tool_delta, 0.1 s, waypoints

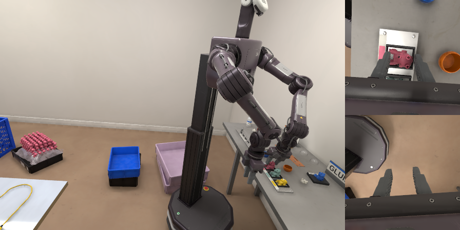R 405 589 708, -2 100 -1, 0 -1 -100, 37. L 642 641 921, 0 94 33, 100 -1 3, 44. Base. Camera 690, 3 38 92, 100 -8 0

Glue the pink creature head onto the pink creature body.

R500500500501500501500 L500499500500500500500 B500500500
